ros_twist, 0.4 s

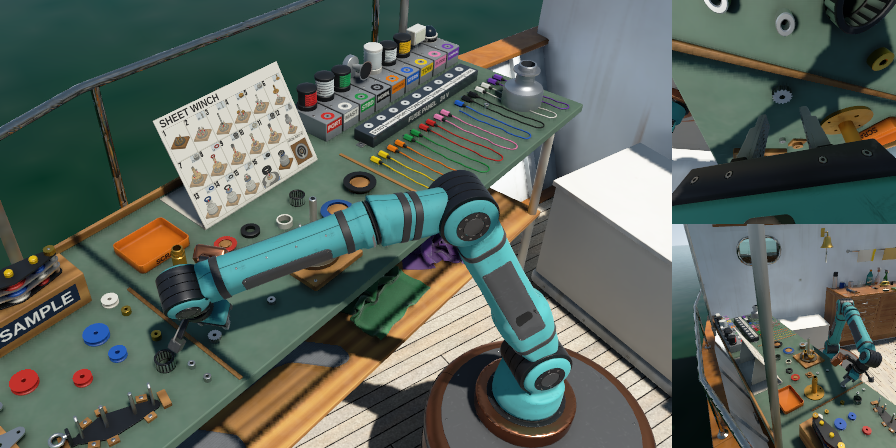R 398 691 50, 33 -34 -88, 72 69 0, 44. Base. Camera -586 1054 1168, 63 -44 -64, -57 -82 0

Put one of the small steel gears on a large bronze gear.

twist: {linear: {x: 0.000, y: 0.001, z: -0.011}, angular: {x: 0.00, y: 0.00, z: 0.00}}
gripper: {position: 0.044}
cmd_vel: {linear: {x: 0.000, y: 0.000}, angular: {z: 0.000}}
